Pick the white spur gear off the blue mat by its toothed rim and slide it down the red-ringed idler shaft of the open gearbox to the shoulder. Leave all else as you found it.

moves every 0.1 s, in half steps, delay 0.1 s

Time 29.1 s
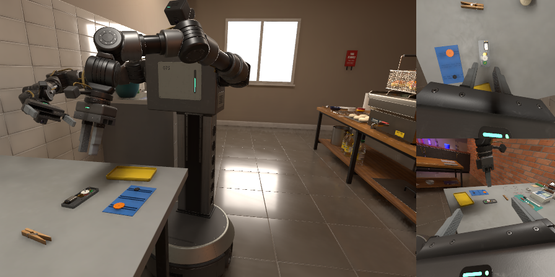C516 R373537440576517437447460425110e315513549 L420549395484595472414500551034e484473446

hold
hold
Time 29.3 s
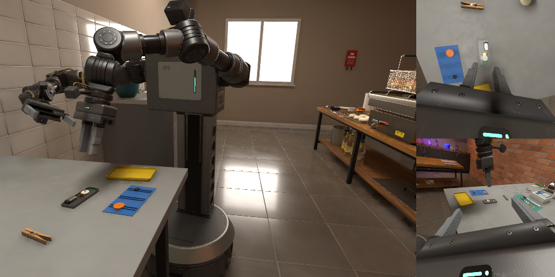C516 R373537440576517437447460425110e315513549 L420549395484595472414500551034e484473446

done
